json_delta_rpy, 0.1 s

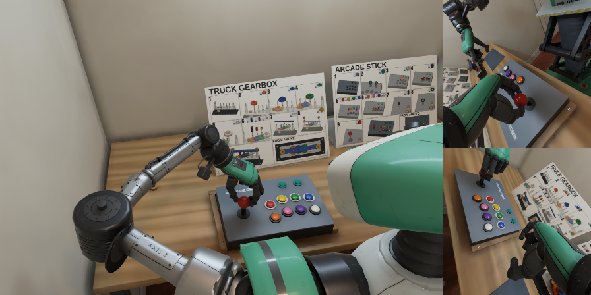R 421 -147 125, 0 1 -100, 76 65 1, 29, tips 16 17 107, 16 77 107, 6 44 75, -10 40 66, -21 39 60. L 437 152 105, -1 1 -100, 32 95 0, 24, tips 14 -29 123, 24 -70 126, 5 -65 124, -10 -41 57, -21 -41 52. Base. Camera -159 308 789, 77 -13 -63, -18 -98 -2

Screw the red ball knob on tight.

{"left": {"position": {"x": -1.0, "y": -1.1, "z": -0.1}, "rotation": {"roll": 0.0, "pitch": 0.2, "yaw": -10.6}, "grip": 0.10, "thumb": {"thumb_x": -0.3, "thumb_y": 3.1, "thumb_z": 2.0}, "index": {"index_x": 0.0, "index_y": -1.8, "index_z": 1.0}, "middle": {"middle_x": 1.0, "middle_y": -0.9, "middle_z": 1.0}}}
